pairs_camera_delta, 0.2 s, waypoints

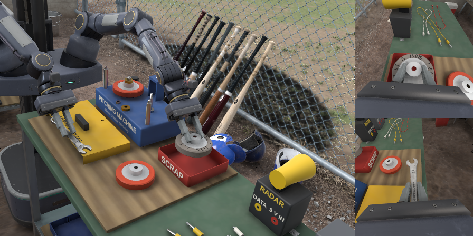R -327 40 1078, 42 90 -12, -74 26 -62, 17. L 55 59 1145, 36 91 -19, -81 21 -54, 40. Base. Camera 736, 11 -86 -50

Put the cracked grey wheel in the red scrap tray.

R: position x=+0 y=+0 z=+0 rotation rx=+0.0 ry=+0.0 rz=-0.1 grip=-17 | L: position x=-1 y=+3 z=+2 grip=-40 | base forward=+0 left=+0 turn_left=+0.0
